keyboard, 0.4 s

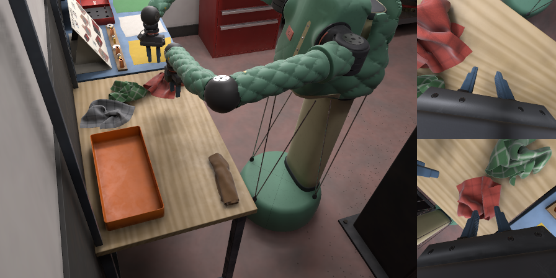R -212 1022 1514, 6 97 -25, -96 13 24, 34. L -100 1074 1338, 0 100 0, 56 0 -83, 39. Base. Camera 2011, 4 72 70, 100 -5 0

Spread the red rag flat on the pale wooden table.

R> d2 r17 w12 k6 q11 j2 L> a13 f14 w34 i1 q6
